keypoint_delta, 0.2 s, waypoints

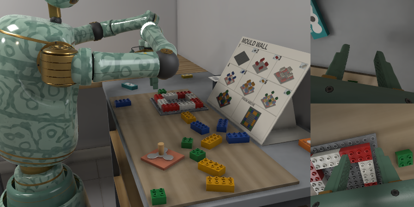R -18 373 1261, 1 100 0, -24 0 97, 41. L -28 347 1522, 1 100 -1, 97 0 22, 41. Base. Camera 459, -1 34 94, 100 3 0

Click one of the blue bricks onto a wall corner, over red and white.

R381510471502500499494500497 L502500499497500502498499501 B500500500
